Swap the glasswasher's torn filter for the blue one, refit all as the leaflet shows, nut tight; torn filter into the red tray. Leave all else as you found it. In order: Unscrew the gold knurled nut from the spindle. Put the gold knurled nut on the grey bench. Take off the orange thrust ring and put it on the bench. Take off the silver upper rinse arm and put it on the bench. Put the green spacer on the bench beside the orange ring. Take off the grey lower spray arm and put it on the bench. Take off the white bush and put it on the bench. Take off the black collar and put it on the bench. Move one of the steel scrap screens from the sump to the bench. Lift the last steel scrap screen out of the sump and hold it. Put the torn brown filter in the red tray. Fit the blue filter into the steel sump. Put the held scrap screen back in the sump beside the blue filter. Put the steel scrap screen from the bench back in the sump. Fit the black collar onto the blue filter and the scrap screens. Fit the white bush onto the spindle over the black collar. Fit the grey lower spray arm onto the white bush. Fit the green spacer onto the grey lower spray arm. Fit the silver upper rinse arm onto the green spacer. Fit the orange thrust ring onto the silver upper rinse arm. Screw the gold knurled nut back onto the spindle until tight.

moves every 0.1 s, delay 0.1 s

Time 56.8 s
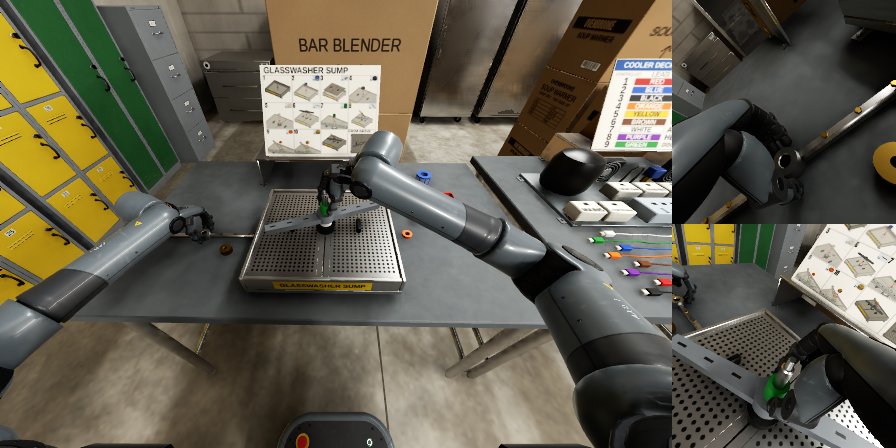C545 R496600365473595487460501592012t516525624i525563626m506544575r487540567e589579296 L394636373500600500496500400043t516483623i526423625m506424625r487458560e382583260 E500545

R500500499t501512497i499487495m500500497r500500497 Lr500501505
Rt501516496i499483494
Rm500500497r500500497
Rm500500497r500500497
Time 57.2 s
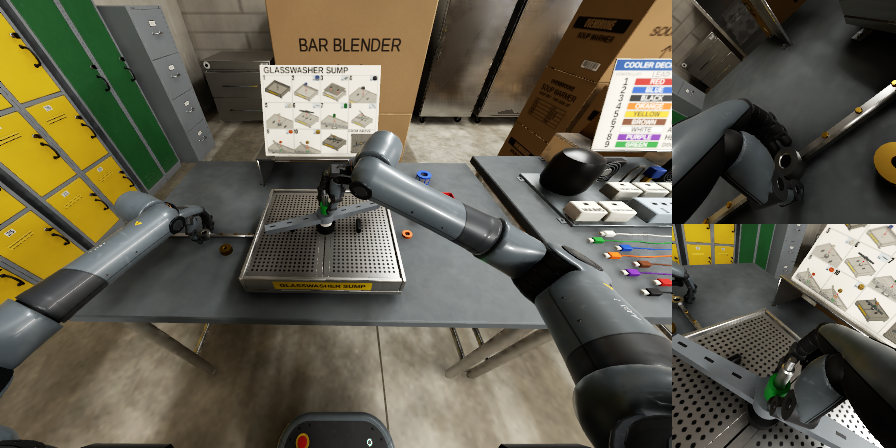C545 R496600365473595487460501592010t516526623i525562625m506544573r487540564e589579296 L394635373500600500496500400043t516483623i526423625m506424625r487459566e382583260 E500545

Rm500500497r500500497
Rm500500497r500500497
Rm500500497r500500497
hold
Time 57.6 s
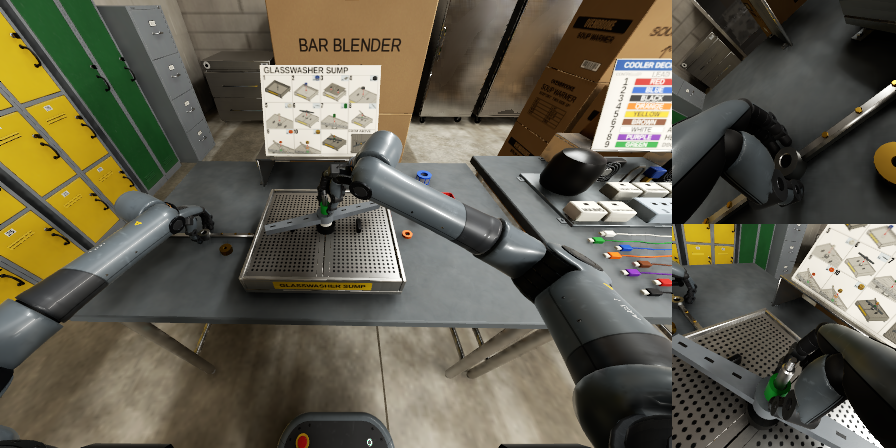C545 R496600365473595487460501592010t515527623i525562625m506544569r487540561e589579296 L394635373500600500496500400043t516483623i526423625m506424625r487459566e382583260 E500545

R501498500t504514496m500500497r500501498 L500497500t500502500i500497500m500497500
R501490499 L500485500t500506500i501494500m500493500
R501480499m500500497r500501498 L502472499
R501468499 L511464498500499499500
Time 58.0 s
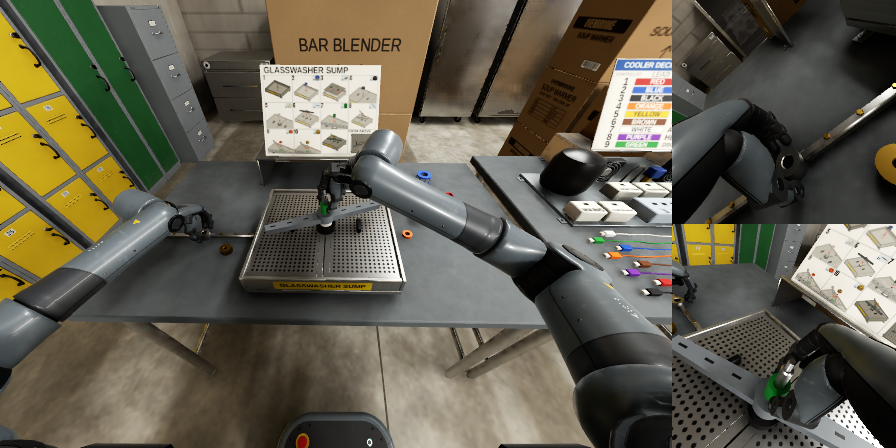C545 R496598365473595487460501592010t516526623i525562625m506544566r487541558e589579297 L394633373500600500496500400048t516485623i526421625m506421625r487459566e382582259 E500545

R501459499 L522462497500499497500e495487501
R503455499m500501499r500502499 L533465496500500495500e497489502
R509458500 L540468496500499494500
R526475501500502500500 L544468495500499494500
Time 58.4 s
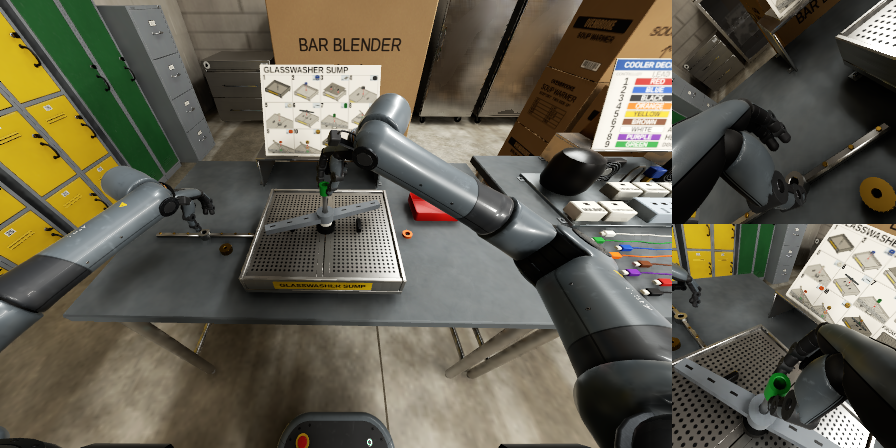C545 R496582365473595487461501592010t516527623i525561625m506544564r487542557e588571300 L403617372504600501497501400055t516489623i527417625m506417625r487459566e380577260 E500545

R543495502500504500500 L545469495500499494500
R551507503500504501500 L545470496500499494500
R551512504500504501500 L546470496500500493500
R549517503499504500500 L547475495499500493500
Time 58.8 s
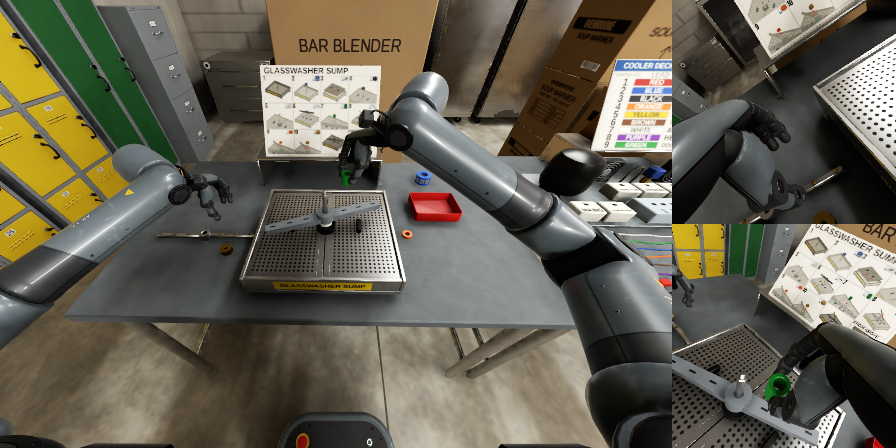C545 R512577366472595489465500594010t516526623i525561625m506545564r486543556e597570295 L423604370513599501499501400055t516489623i527417625m506417625r487459566e381577264 E500545

R547520503499503499500 L548481495499499493500
R546522503500503499500e524504474 L550488495500499494500
R547523503500504500500e523502473 L552494495500499494500
R547523502500504500500 L554497495500499493500
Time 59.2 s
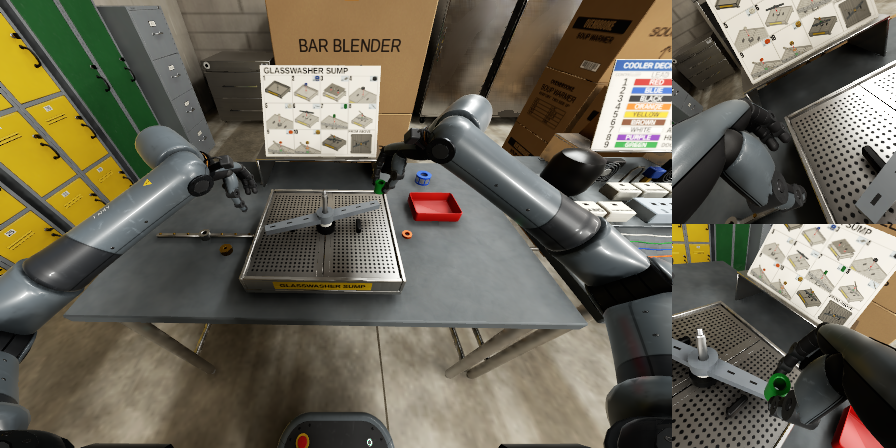C545 R534585367471595490470501595010t516526623i525561625m506545564r486543556e608573283 L445595368523597501500501400055t516489623i527417625m506417625r487459566e386579271 E500545

R545524502500504500500 L554498495500499493500
R542528503500504500500 L553499494500500494500
R540533503500504500500 L551500495500500494500
R536537502500504499500 L548504496500499495500
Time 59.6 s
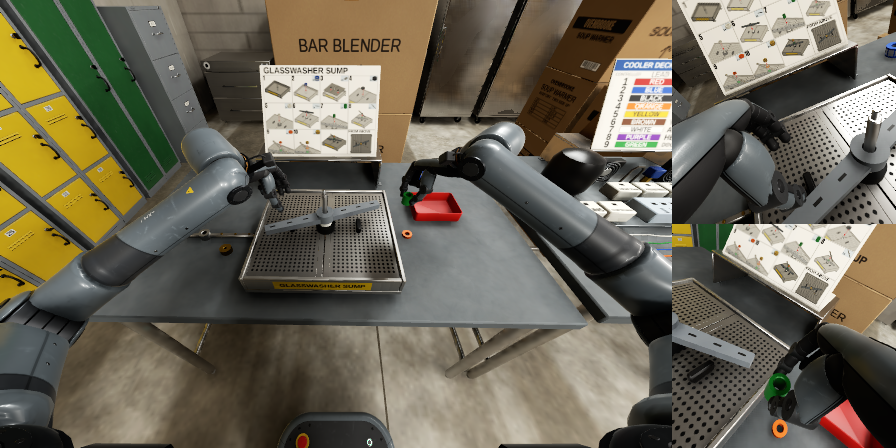C545 R553597368470595492476500597010t516526623i525561625m506545564r486543556e616575272 L469594366532595501502500400055t516489623i527417625m506417625r487459566e394584280 E500545

R533539502500504499500 L542511497500499497500e520508514
R532540501500504500500 L534517499501500498500
R531540501500504500500 L527521501
R526538501500504500500 L518522501
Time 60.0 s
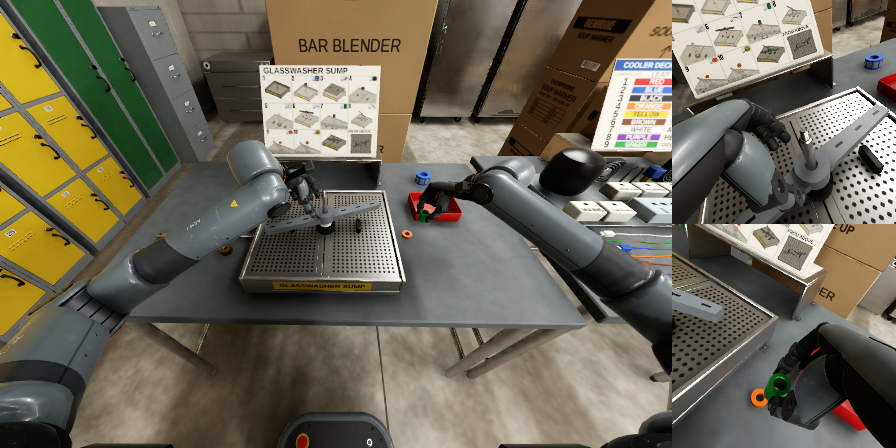C545 R569614368470595494482500598010t516526623i525561625m506545564r486543556e618579263 L488598364537593501503501400055t516489623i527417625m506417625r487459566e403588286 E500545

R519535501500503499500 L509518500
R510531501 L503511499
R502526500
R500520500 L500500500
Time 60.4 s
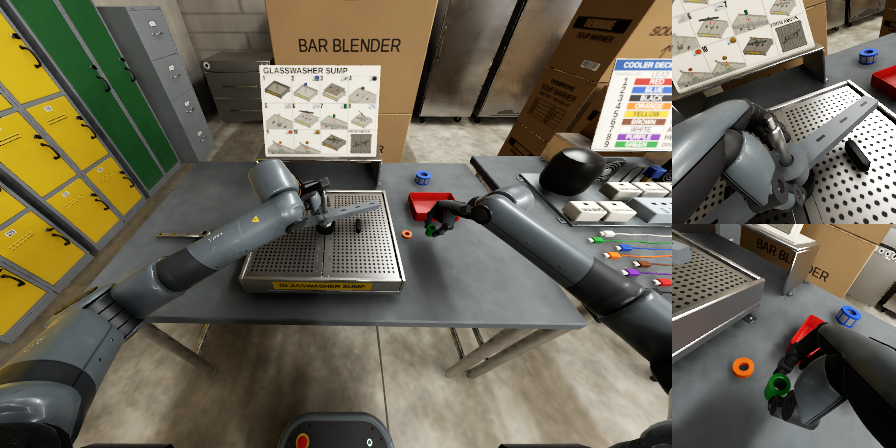C545 R577629369470595495486501599010t516526623i525561625m506545564r486543556e618583260 L493605364537593502502501400055t516489623i527417625m506417625r487459566e407592286 E500545

R500516500
R500508500
hold
hold
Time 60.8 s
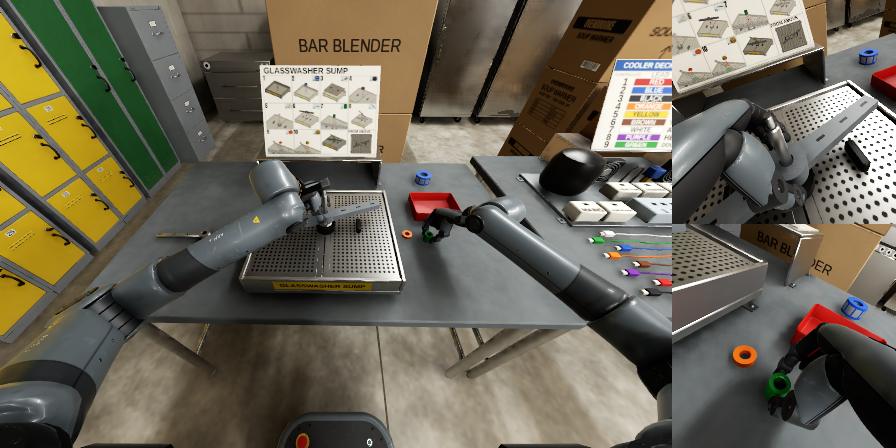C545 R578636369470595495486500599010t516526623i525561625m506545564r486543556e616586260 L493605364538593502502501400055t516489623i527417625m506417625r487459566e407592287 E500545

hold
Rt501507499i499492498 L500501500t501493500i500505500m500505500
R500501499t500501500i500500501 L499501500
Rt500499500i500501500 Lm500505500
R500501500t500498500i500501500 Lt500496500i499505500m500505500
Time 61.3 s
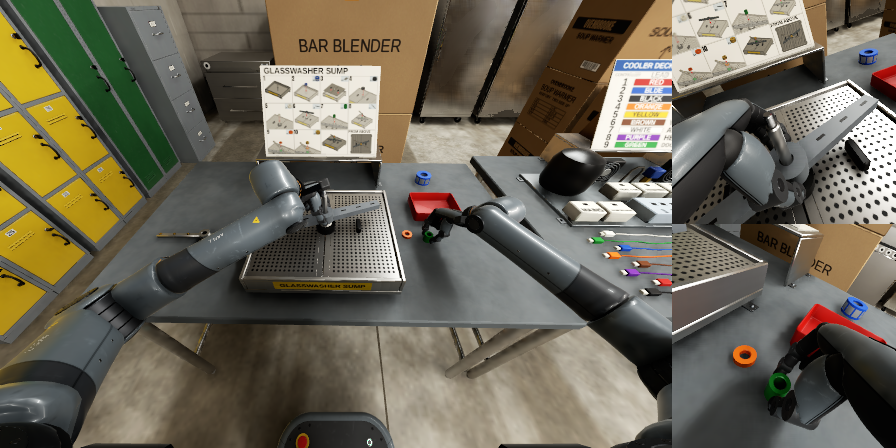C545 R578636369471595495486500599011t516526623i525562625m506545564r486543556e617586260 L493606364538593502502501400048t517485623i526421625m506420625r487459566e407592286 E500545

R500500500500500501500t500497500i500501499 Lt500502500i499505500m500505500
Rt500497500i500502499 Li500501500m500505500
Rt501493500i501510499m500499504r500498504 Lm500506500
Ri501509500m500500506r500497506 Lt500499500i500502499m500501499
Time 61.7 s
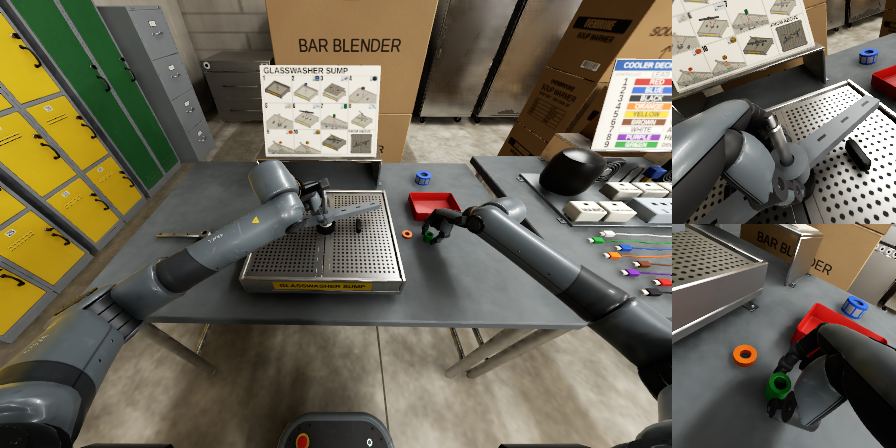C545 R578636369470595495486500599015t516523623i525564625m506545564r486543556e616586260 L493606364538593502502501400044t517485623i526424625m506425625r487459566e407592286 E500545

Rt501497500m500500506r500498507 Lt501488499i499508499m500505498r500500499
Rt500501500m500500506r500499506 Lt501477496i499513498m500510496r500500497
Rt500501501m500500505r500500504 Lt502470493i499516497m500514496
Rm500499504r500500503 Lt502472493r500500497
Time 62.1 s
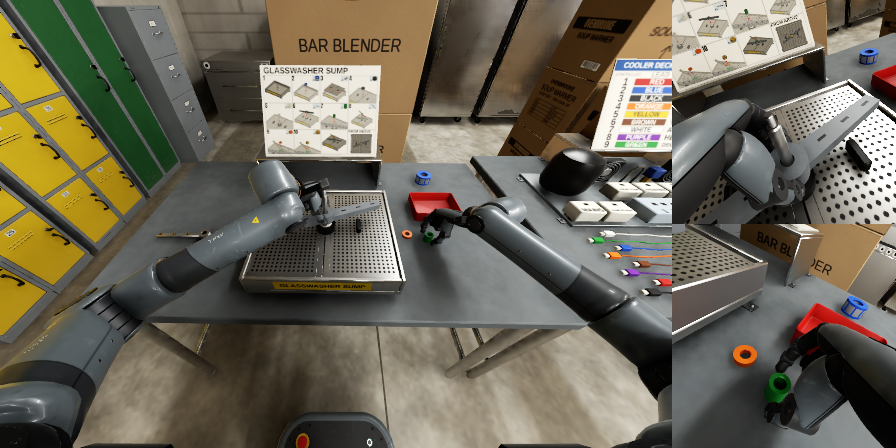C545 R578636369470595495486500599024t517519623i526573625m506544570r487540563e616586260 L493606364538593502502501400040t517483623i526425625m506427624r487459565e407592286 E500545

L500500500t503471493i499517497m500514496r500500497
R500499500t500498500i500503500 L500499500t503476495i499514497m500512497
R500488500t500496500i500505500m500500501 L500491500t502480496i499512498m500510497r500500497
R499475500 L500480500r500500497
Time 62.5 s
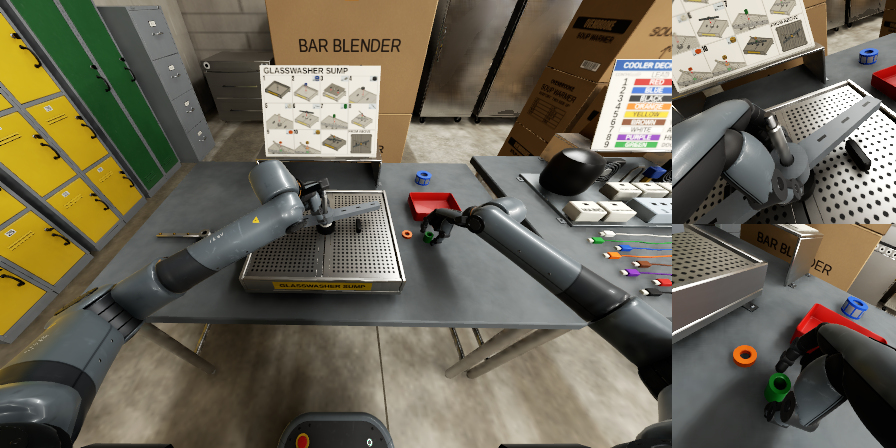C545 R578636369470595495486500599023t517519624i526573625m506543574r487540566e617586260 L493606364538593502502501400039t516483623i526426625m506428624r487459561e407592286 E500545

R493466499 L500467499500500500500t503476495i499513497m500511496
R486463499500498500500 L500457499t503479496i499512498m500510497r500499497
R475463500500496500500 L500451499t503477495i499513497m500511497e503478517
R464467500499495500500e497491516 L499451499t503474494i499515497m500512496e502476516
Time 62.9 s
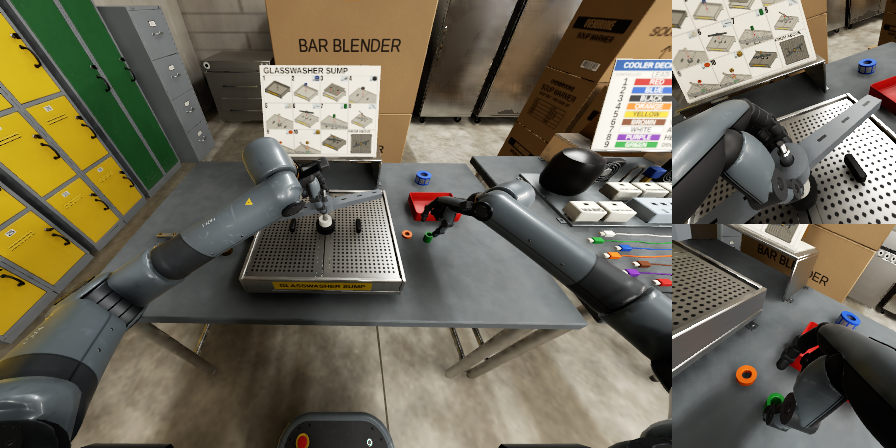C545 R575622369470595495485500599029t517515624i526578625m506544575r487540566e618582261 L493593364538593502503501400039t516483623i526426625m506428624r487459558e408587290 E500545

R456474499499495500500 L487459497500501500500t503471492i499516496m500514495r500499499
R453479499500495500500 L472469494500502500500
R450484499500495500500 L459485491500504500500
R449487500500495500500 L451498489500505500500t504471493
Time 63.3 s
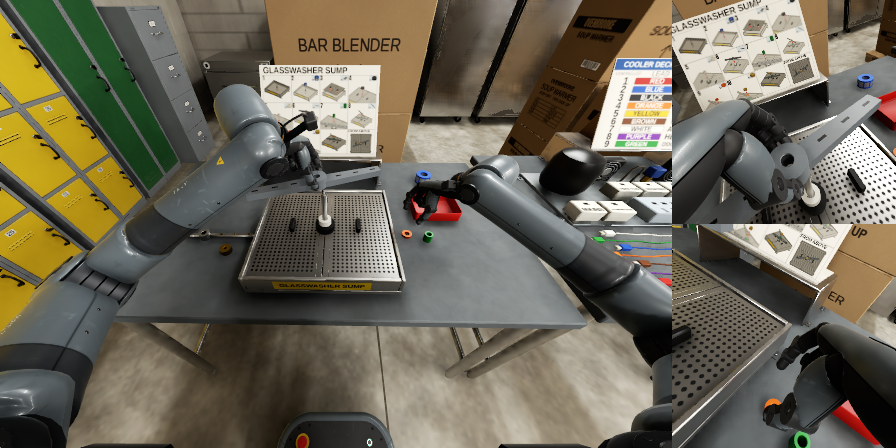C545 R556610369470595492477501597029t517515624i526578625m506544575r487540566e615579269 L487575363538593501501501400039t516483623i526426625m506428624r486458556e405579293 E500545

R449489500500495500500 L448503489499505500500
R449489500500495500500 L448503489499505500500
R450489500501495500500 L448504489500505500500
R450489500501495500500 L448505488500505501500
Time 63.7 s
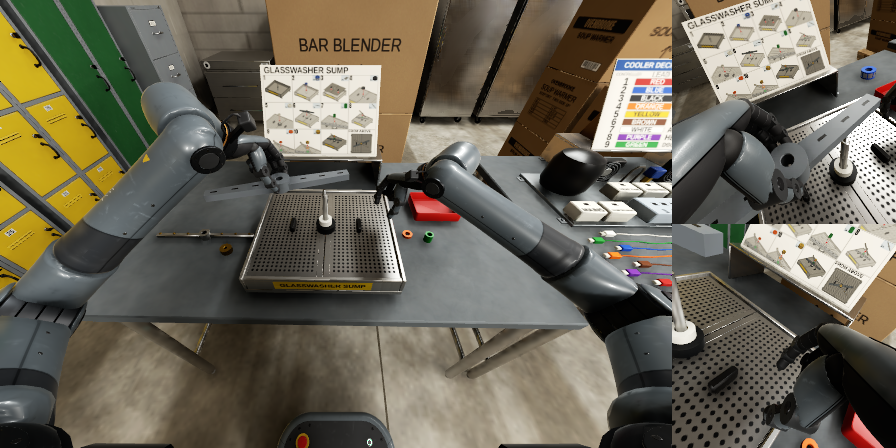C545 R534605369471595490470501595029t517515624i526578625m506544575r487540566e607581280 L465575359538593498494500400039t517483623i526426625m506428624r486458556e392580279 E500545

R450490499500495501500 L449508489500505501500
R451491499500495501500 L450513490499505500500
R456499496500496500500 L452520490499505500500
R462508493 L455526491500505501500
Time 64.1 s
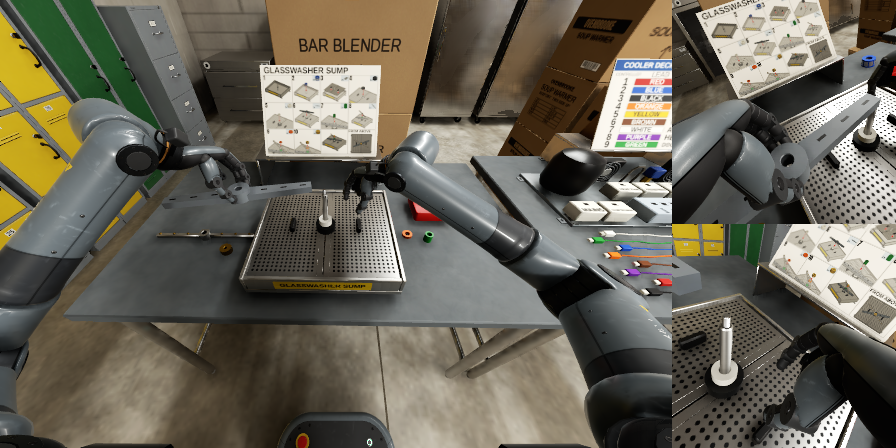C545 R512601369472595488462501593029t517515624i526578625m506544575r487540566e595582291 L442579354537593495486501401039t517483623i526426625m506428624r486458556e384583264 E500545

R470515491 L457529491500504501500
R477519491 L457529491499504500500
R485520493 L457529491499505500500
R492518496e498506498 L457530491500505501500
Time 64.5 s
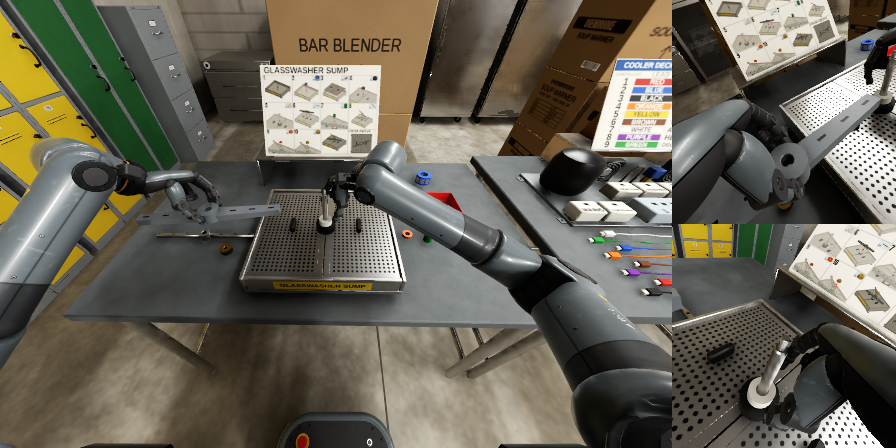C545 R498606366472595487461501592029t517515624i526578625m506544575r487540566e588585294 L422591350537593493479501402039t517483623i526426625m506428624r486458556e382588251 E500545

R497511498 L458530491500505501500
L459530491499505500500
L463535492499504500500
L468540494500502501500
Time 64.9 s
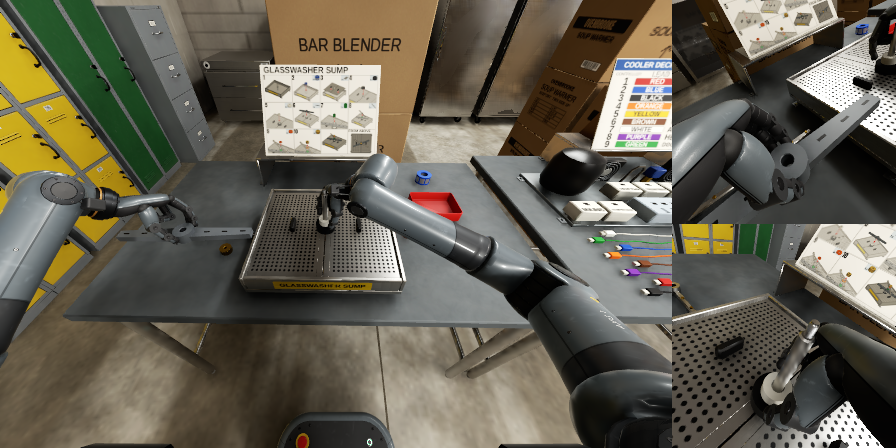C545 R496611365472595487461501592029t517515624i526578625m506544575r487540566e587587293 L403605346536593490472501404039t517483623i526426625m506428624r486458556e382591244 E500545

R500500500500499500500 L479542496500501501500
L489541497
L495536499m500513496
L499530500
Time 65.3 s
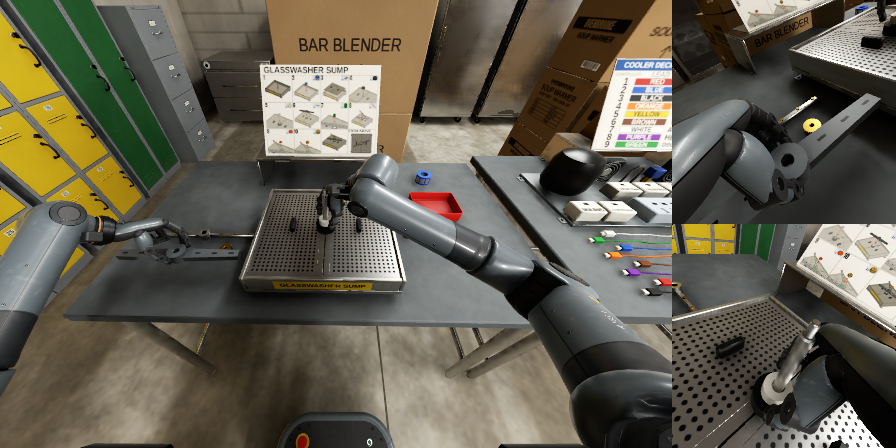C545 R496611365472595487460501592029t517515624i526578625m506544575r487540566e588587293 L393623344536593489470500405039t517483623i526426625m506428624r486458556e384595241 E500545

L500522500
L500516499
L500509499
hold
